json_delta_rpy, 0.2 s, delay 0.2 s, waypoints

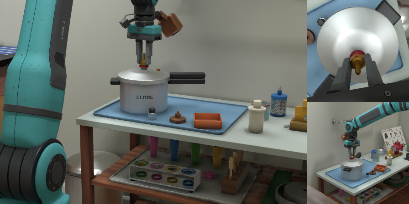R 764 -101 176, 0 0 -100, 40 92 0, 25. Camera -851 -454 488, 95 19 -27, 20 -98 1

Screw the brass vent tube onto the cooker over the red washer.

{"arm": {"position": {"x": 0.2, "y": 0.1, "z": 0.5}, "rotation": {"roll": 0.0, "pitch": 0.0, "yaw": -33.9}, "grip": 0.19}}
